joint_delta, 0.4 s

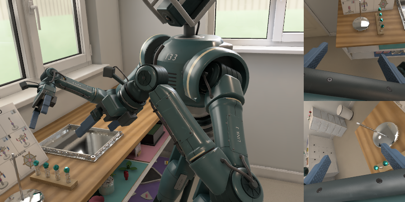R joints 37 26 -8 89 -101 88 3, 555 -168 275, 28 80 -53, 46 -60 -66, 110. L joints 28 52 -3 144 -109 91 -1, 388 194 356, 59 -43 -68, -75 -60 -27, 110. Torso joints 434. Base. Camera 467 869 660, -30 -89 -33, -94 33 -3

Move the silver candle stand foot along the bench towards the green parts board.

R642421315401350527531500 L500500500500500500500500 B500500500
